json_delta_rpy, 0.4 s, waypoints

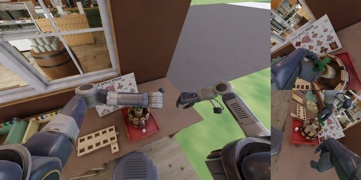R 408 -316 271, 5 -1 -100, 25 97 1, 14, tips 15 26 124, 15 67 125, 7 43 74, -10 40 66, -22 39 60. L 432 -33 262, 1 -1 -100, -77 -64 -1, 24, tips 15 -26 124, 24 -67 125, 6 -64 125, -10 -42 56, -22 -42 50. Base. Camera 112 -4 800, 65 -1 -76, -2 -100 0

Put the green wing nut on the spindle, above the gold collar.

{"right": {"position": {"x": 0.0, "y": 0.0, "z": 0.3}, "rotation": {"roll": -0.1, "pitch": 0.0, "yaw": 0.0}, "thumb": {"thumb_x": -0.1, "thumb_y": -0.2, "thumb_z": 0.4}, "index": {"index_x": 0.0, "index_y": 0.5, "index_z": -0.2}, "middle": {"middle_x": -0.1, "middle_y": 0.7, "middle_z": -0.4}, "ring": {"ring_x": -0.1, "ring_y": 0.0, "ring_z": -0.5}, "little": {"little_x": 0.2, "little_y": 0.0, "little_z": 0.1}}, "left": {"position": {"x": -4.3, "y": 2.0, "z": -10.4}, "rotation": {"roll": -0.6, "pitch": -0.9, "yaw": -1.8}, "grip": 0.09, "thumb": {"thumb_x": 2.1, "thumb_y": -20.2, "thumb_z": -5.6}, "index": {"index_x": -2.3, "index_y": 11.1, "index_z": -3.3}, "middle": {"middle_x": -0.4, "middle_y": 8.3, "middle_z": -3.3}, "ring": {"ring_x": -0.2, "ring_y": 0.5, "ring_z": 0.6}, "little": {"little_x": 0.5, "little_y": 0.4, "little_z": 0.3}}}
